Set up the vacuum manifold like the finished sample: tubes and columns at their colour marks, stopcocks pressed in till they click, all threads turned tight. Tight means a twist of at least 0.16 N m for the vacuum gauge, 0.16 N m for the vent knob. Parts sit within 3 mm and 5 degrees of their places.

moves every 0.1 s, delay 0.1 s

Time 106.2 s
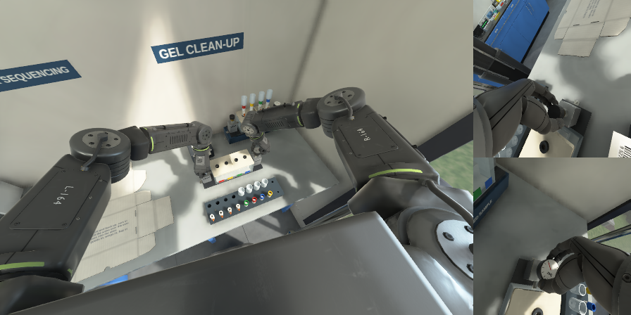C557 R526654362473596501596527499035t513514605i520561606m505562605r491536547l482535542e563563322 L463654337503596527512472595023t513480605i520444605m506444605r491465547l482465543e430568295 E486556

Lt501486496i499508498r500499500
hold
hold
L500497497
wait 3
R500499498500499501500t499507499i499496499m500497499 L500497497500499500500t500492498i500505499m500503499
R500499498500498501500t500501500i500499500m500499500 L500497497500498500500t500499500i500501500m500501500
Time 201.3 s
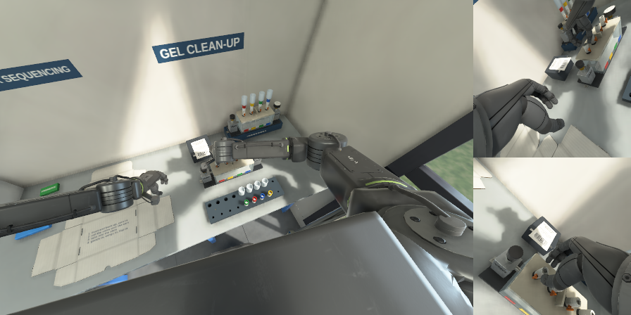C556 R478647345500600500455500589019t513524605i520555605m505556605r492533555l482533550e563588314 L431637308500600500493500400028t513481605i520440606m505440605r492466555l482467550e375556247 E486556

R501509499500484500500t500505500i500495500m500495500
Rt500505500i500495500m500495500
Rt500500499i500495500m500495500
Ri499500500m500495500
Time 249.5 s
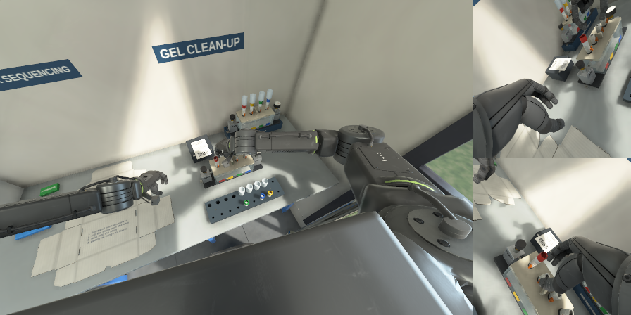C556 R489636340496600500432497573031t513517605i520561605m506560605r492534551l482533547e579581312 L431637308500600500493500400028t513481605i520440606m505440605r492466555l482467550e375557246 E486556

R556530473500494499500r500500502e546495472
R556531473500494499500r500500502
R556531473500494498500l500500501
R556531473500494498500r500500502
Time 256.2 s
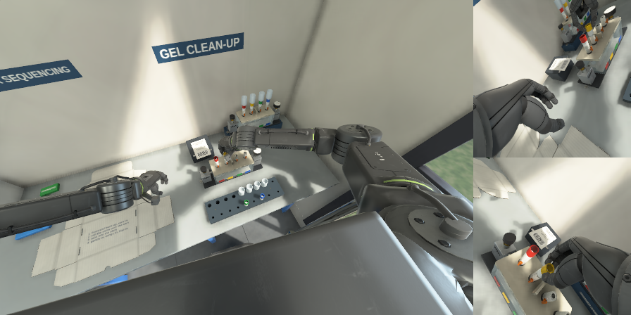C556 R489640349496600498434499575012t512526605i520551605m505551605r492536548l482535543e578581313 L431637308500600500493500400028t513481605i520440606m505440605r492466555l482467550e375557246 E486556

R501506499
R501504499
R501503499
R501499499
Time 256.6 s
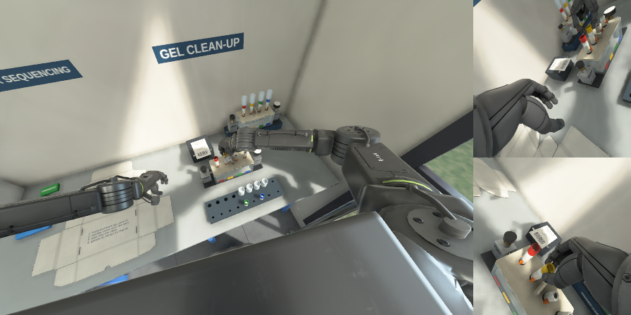C556 R489642349496600498434498575012t512526605i520551605m505551605r492536548l482535543e578582313 L431637309500600500493500400028t513481605i520440606m505440605r492466555l482467550e375557247 E486556

hold
hold
hold
hold
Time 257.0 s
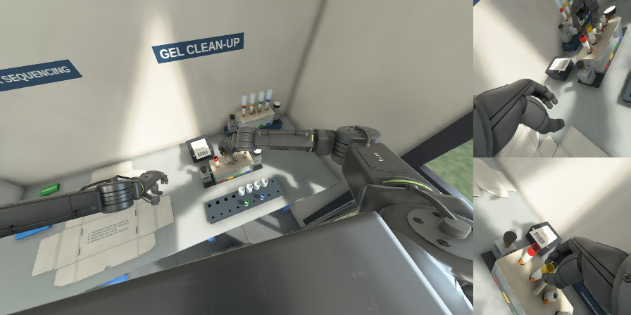C556 R489642349496600498434499575012t512526605i520551605m505551605r492536548l482535543e578581313 L431637308500600500493500400028t513481605i520440606m505440605r492466555l482467550e375557246 E486556

hold
Rt501505498i499497499m500498499
R501499499t500501500i500499500m500499500
Rt500499500i500501500m500501500
R501497499t500499500i500502500m500502500
R501485498t500498500i500502500m500503500
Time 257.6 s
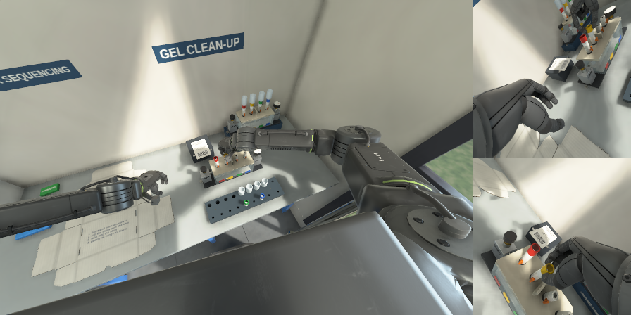C556 R489641349496600498434499575015t512524605i520552606m505552605r492536548l482535543e578581313 L431637308500600500493500400028t513481605i520440606m505440605r492466555l482467550e375557246 E486556

R502475495t500497500i500503500m500503500
R509479482500498500500t500493500i500508500m500508500r500499502l500499502
R517494468500496499500r500499504l501498503
R523513457501494499500r500499503l501499504
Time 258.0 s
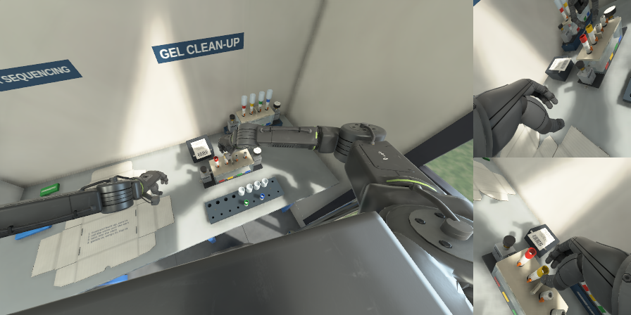C556 R490636347496600498433498575022t512521605i520556606m505556605r492536548l482534544e580579313 L431637308500600500493500400028t513481605i520440606m505440605r492466555l482467550e375557246 E486556

R525526453501493499500r500498503l500500503
R525534451500493499500r500498503l500500503e523512479
R525537451500493498500l500499502e521511479
R525537452500493498500l500499502
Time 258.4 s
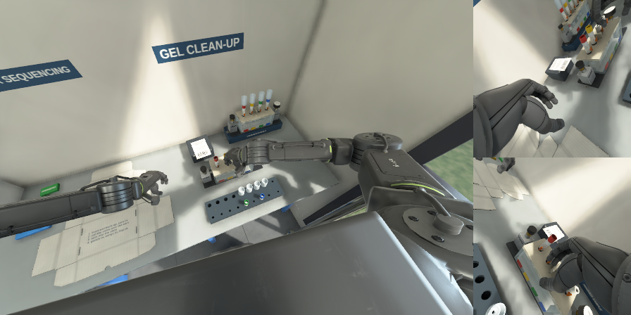C556 R498644330497600499427499569031t512517605i520561606m505561605r492533553l482533548e591583305 L431637308500600500493500400028t513481605i520440606m505440605r492466555l482467550e375557246 E486556

R525537452501493498500r500500501
R524535454501493499500
R523533456500494499500r500501501
R519528465500495499500
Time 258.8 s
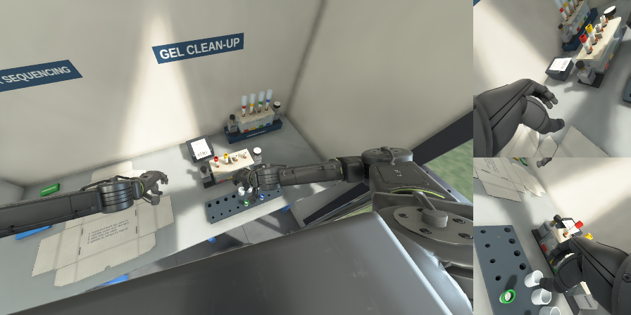C556 R506656316499600500422499563031t512517605i520561606m505561605r492533554l482532550e596587298 L431637309500600500493500400028t513481605i520440606m505440605r492466555l482467550e375557246 E486556

R514522474r500501501
R508514485
R503506493500499500500
hold
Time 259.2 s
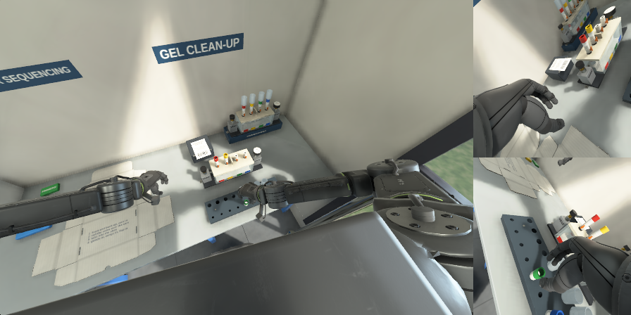C556 R511664306500600500420500560031t512517605i520561606m505561605r492534555l482532550e599590292 L431637309500600500493500400028t513481605i520440606m505440605r492466555l482467550e375557247 E486556

R500500499
hold
hold
R500505499t500506500i500494500m500495500
R499511499500501500500
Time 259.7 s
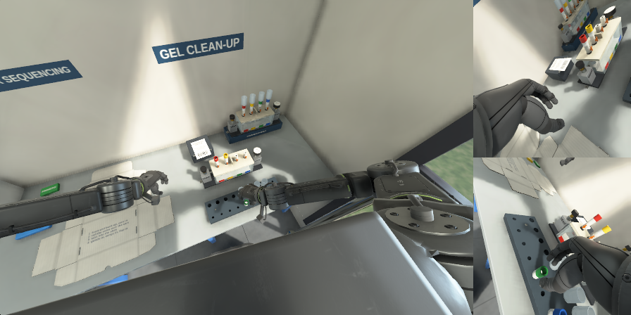C556 R511665305500600500419500559029t512518605i520560606m505560605r492534555l482532550e599590292 L431637309500600500493500400028t513481605i520440606m505440605r492466555l482467550e375557247 E486556

R499514499i500494500m500495500
R500514499t500505500i500494500m500495500
Rt500504500i500494500m500495500
Rt500504500i500494500m500495500
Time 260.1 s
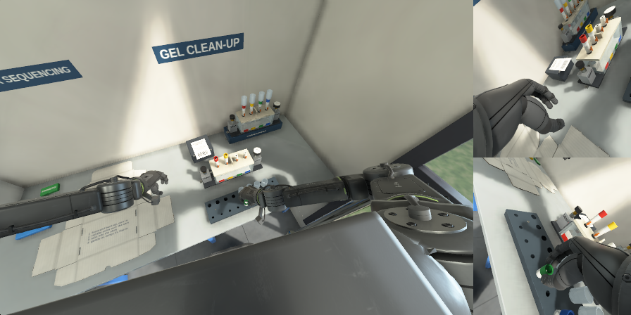C556 R511670305500600500420500560016t512524605i520553606m505553605r492534555l482532550e598593291 L431637309500600500493500400028t513481605i520440606m505440605r492466555l482467550e375557247 E486556

R500501499t500501500i500497500m500495500
Rt500504499i499497499m500499500
Rt501509497i499496498m500498498r500500499l501501499
Rt501512496i499496498m500498498r500500497l501501498
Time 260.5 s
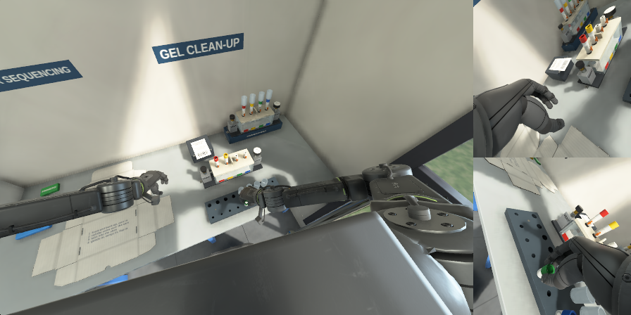C556 R511670305500600500420500560013t512525605i520550606m505551605r492534555l482532550e598593291 L431637309500600500493500400028t513481605i520440606m505440605r492466555l482467550e375557247 E486556

Rt501510497
R501497499i499494499m500496499l501500498
R500486500i499493498r500500498l500500498e503491506
R500473503r500500498
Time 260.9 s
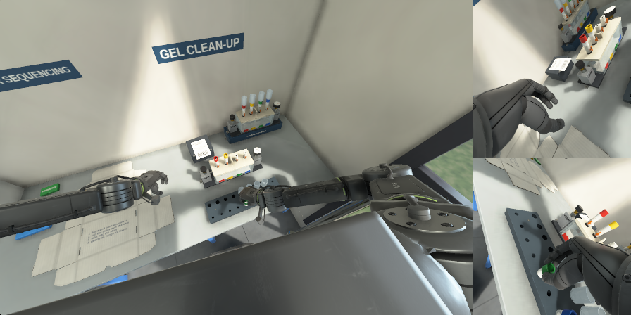C556 R511669305500600500420500560012t513526604i520551606m505552605r492534552l483533547e598593291 L431637309500600500493500400028t513481605i520440606m505440605r492466555l482467550e375557247 E486556

R497461513500501500500
R495457525500503500500t501509498i499494498r500500498l500500498
R491459538500505500500
R489465548500507500500
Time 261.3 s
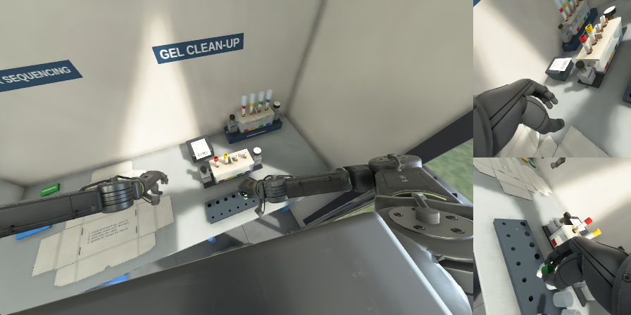C556 R510657311500600500421500562012t512526604i521550606m506551605r492534550l482533545e599587294 L431637309500600500493500400028t513481605i520440606m505440605r492466555l482467550e375557247 E486556

R488469554500507500500i499495498r499501498l500501498e487482525
R488471555500507500500
R488471555500507500500
R488471555500507500500
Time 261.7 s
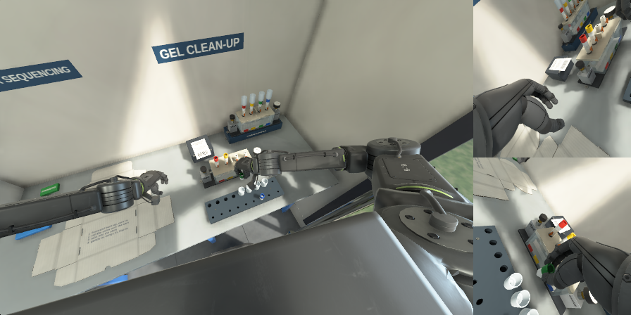C556 R505645332500600500427501569012t513526604i521550605m506551605r491534548l482534543e594580304 L431637309500600500493500400028t513481605i520440606m505440605r492466555l482467550e375557246 E486556

R488473552500507501500r500501499l500501499
R489476548501507501500
R492482538501505500500
R494488528501503500500
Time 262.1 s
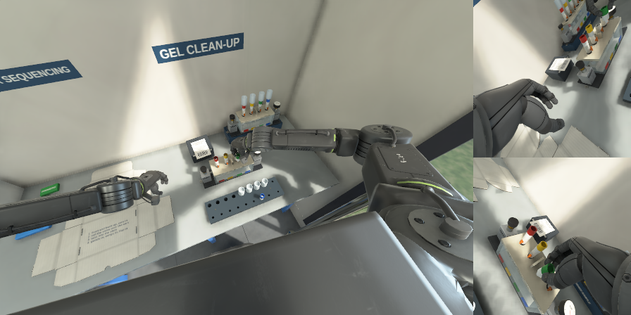C556 R501637349500600500433500574012t513526604i521550605m506551605r492535547l482535542e588576310 L431637308500600500493500400028t513481605i520440606m505440605r492466555l482467550e375557246 E486556

R497497516
R499504507
Re496500502
hold
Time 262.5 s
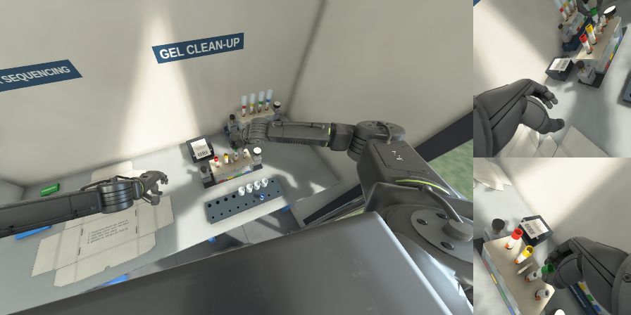C556 R501637353500600500434500575012t513526604i521550605m506551605r492535547l482535542e586576311 L431637308500600500493500400028t513481605i520440606m505440605r492466555l482467550e375557246 E486556

hold
R500500499
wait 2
R500500498
R500502497501501500500
R500503497
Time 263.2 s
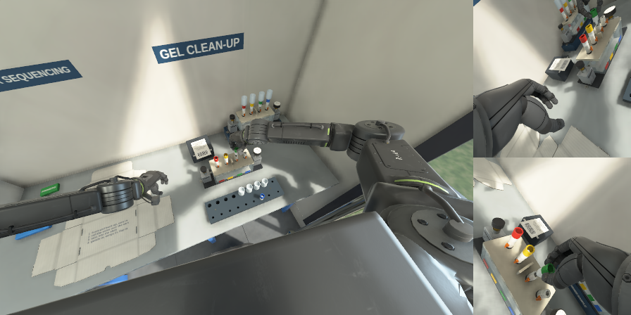C556 R500637353500600500434500575012t513526604i521550605m506551605r492535547l482535542e586576311 L431637308500600500493500400028t513481605i520440606m505440605r492466555l482467550e375557246 E486556

R500505498501500499500
R500505499
R500506499
R501507499
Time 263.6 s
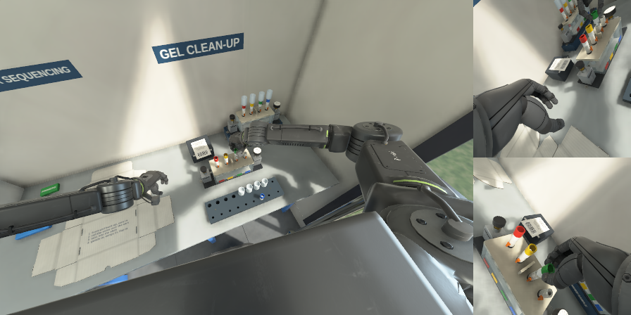C556 R500639353501600501434500575012t513526604i521550605m506551605r492535547l482535542e585577311 L431637308500600500493500400028t513481605i520440606m505440605r492466555l482467550e375557246 E486556

R501507499
R501507499
R500506499
R501504499
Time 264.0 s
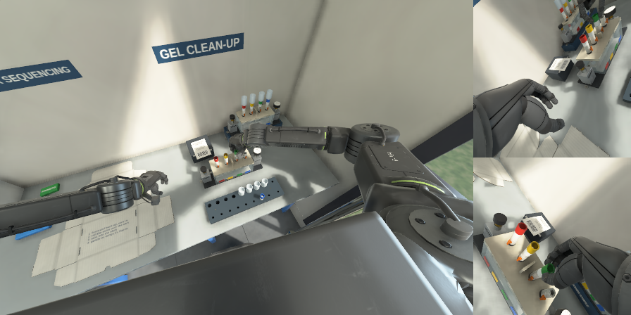C556 R500642353501600501434500575012t513526604i521550605m506551605r492535547l482535542e585578311 L431637308500600500493500400028t513481605i520440606m505440605r492466555l482467550e375557246 E486556

hold
R501499499
hold
hold
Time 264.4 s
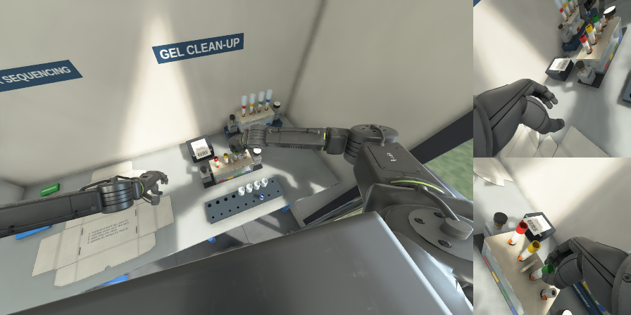C556 R500642353501600501434500575012t512526604i521550605m506551605r492535547l482535542e585578311 L431637309500600500493500400028t513481605i520440606m505440605r492466555l482467550e375557247 E486556

hold
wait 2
Rt501506499i499497500m500497499
R501499499t500501500i500499500m500499500
Rt500499500i500501500m500501500
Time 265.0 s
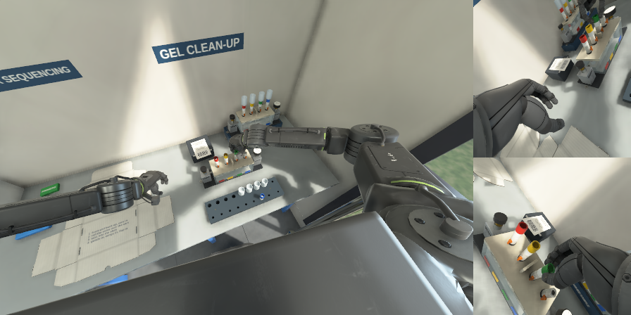C556 R500642353501600501434500575012t512526605i521550605m506551605r492535547l482535542e585578311 L431637308500600500493500400028t513481605i520440606m505440605r492466555l482467550e375557246 E486556

R501497499t500499500m500502500
R501486498t500498500i500502500m500502500
R503475495t500498500i500503500m500503500
R512479483500498501500t500494500i500508500m500507500r500500501l500500501
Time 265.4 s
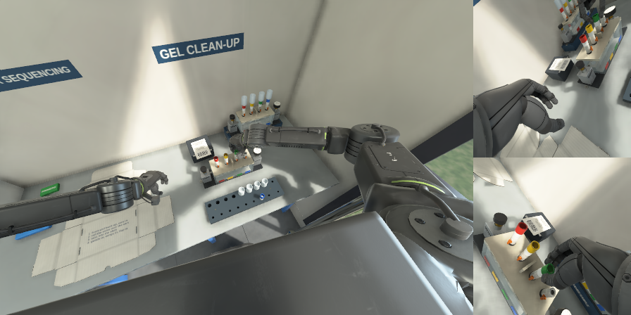C556 R500641353501600501434500575016t512524605i521552606m506553605r492535547l482535542e585578311 L431637308500600500493500400028t513481605i520440606m505440605r492466555l482467550e375557246 E486556

R521494470500496500500i500508500m500507500r500498503l500498504
R529513460500494500500i499506500r500499505l500499503
R532526456500494500500l501498505
R533534455499493501500r500500502l500500503
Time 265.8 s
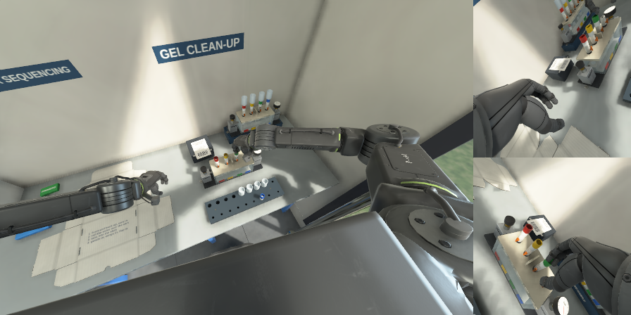C556 R506637345501600501431499572029t512519605i521560606m506560605r492534550l481534545e593576307 L431637308500600500493500400028t513481605i520440606m505440605r492466555l482467550e375557246 E486556

R532536455499493501500r500500502
R532537455499493500500l500500501e524503474
R532536455499493500500r500500502l501500501
R530535456499493500500r500500502
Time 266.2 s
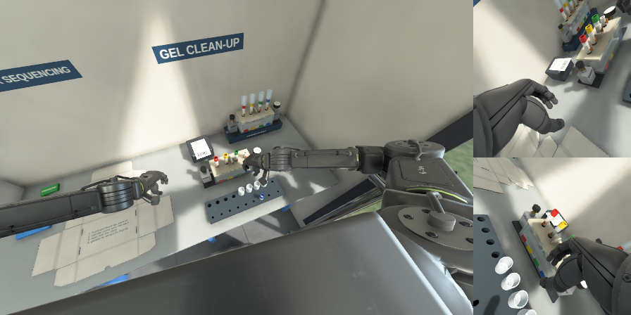C556 R517649330500600501426499567030t512518605i520561606m506561605r492534553l481534548e603578297 L431637309500600500493500400028t513481605i520440606m505440605r492466555l482467550e375557247 E486556

R528533459499494500500l500500501
R523528467500495500500r500500502
R517523476r500500501
R510514486500498500500
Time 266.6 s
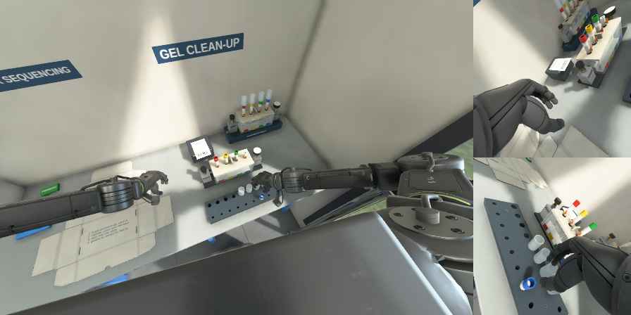C556 R527662315500600501420499561030t512518605i520561606m506561605r492534555l482533550e609579287 L431637309500600500493500400028t513481605i520440606m505440605r492466555l482467550e375557247 E486556

hold
hold
hold
hold
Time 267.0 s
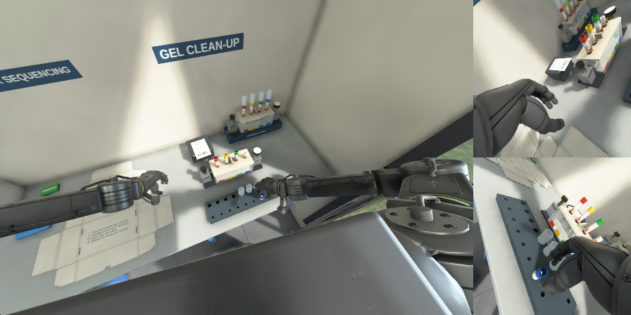C556 R529665313500600500420500560030t512518605i520561606m506561605r492534555l482533550e610580286 L431637309500600500493500400028t513481605i520440606m505440605r492466555l482467550e375557247 E486556

R500505499t500506500i500494500m500495500
R500511498
R500514498499500500500t500506500i500494500m500495500
R500513499t500505500i500494500m500495500
R500509500t500505500i500494500m500495500
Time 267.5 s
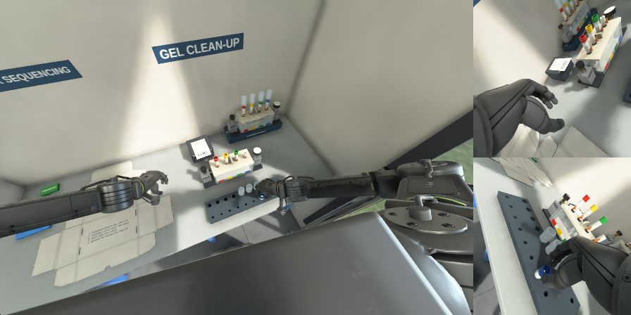C556 R529668312500600500420500560018t512524605i520555606m506555605r492534555l482533550e609582286 L431637309500600500493500400028t513481605i520440606m505440605r492466555l482467550e375557247 E486556

Rt500505500i500494500m500495500
R500501499t500502499i500498499m500499499
Rt501507498i499497499m499498499r500500499
Rt501511496i499495498m499496498r500500497l501500498
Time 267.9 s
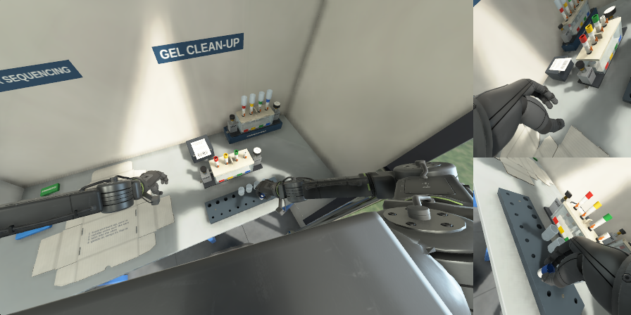C556 R529670313500600499420500560014t512525605i520551606m506553605r492534555l482533550e608583286 L431637309500600500493500400028t513481605i520440606m505440605r492466555l482467550e375557247 E486556

hold
Rt501510497i499494498
R500498499r500500498l501500498
R500486500r500500498
